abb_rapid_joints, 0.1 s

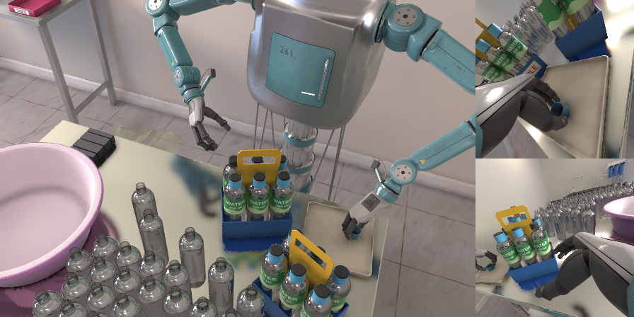R joints 29 69 -68 123 30 -8 89, 346 -131 166, -9 81 -57, 99 11 0, 77, tips 15 1 124, 22 93 125, 4 92 125. L joints 62 75 -113 112 4 -21 72, 344 328 32, 0 0 -100, -91 42 0, 33, tips 15 -23 124, 21 -70 125, 4 -71 125. Torso joints 442. Base. Camera 1123 385 1003, -61 -36 -71, -52 85 2
T_ROB_R: MoveAbsJ [28.5,69.1,-68.1,123.4,29.9,-8.3,88.6], vmax, fine, tool0;
T_ROB_R: g_MoveTo 76.8;
T_ROB_R: Set_thumb [15.2,0.7,124.4];
T_ROB_R: Set_index [21.6,92.6,125.4];
T_ROB_R: Set_middle [3.6,92.4,125.1];
T_ROB_L: MoveAbsJ [61.7,74.9,-112.5,111.8,4.3,-21.0,72.1], vmax, fine, tool0;
T_ROB_L: g_MoveTo 32.6;
T_ROB_L: Set_thumb [15.1,-22.9,124.2];
T_ROB_L: Set_index [21.4,-70.2,125.3];
T_ROB_L: Set_middle [4.1,-70.8,125.4];
Set_torso [441.6];
Set_base [0.0,0.0,0.0];

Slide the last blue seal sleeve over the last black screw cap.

T_ROB_R: g_MoveTo 77.5;
T_ROB_R: Set_thumb [15.3,0.0,123.8];
T_ROB_R: Set_index [21.6,92.8,125.3];
T_ROB_R: Set_middle [3.7,92.6,125.1];
T_ROB_L: MoveAbsJ [61.5,74.6,-112.5,111.3,4.0,-20.5,72.0], vmax, fine, tool0;
T_ROB_L: g_MoveTo 24.7;
T_ROB_L: Set_thumb [15.1,-26.9,124.2];
T_ROB_L: Set_index [21.4,-65.3,125.3];
T_ROB_L: Set_middle [4.1,-65.8,125.4];
Set_base [0.0,0.1,0.0];
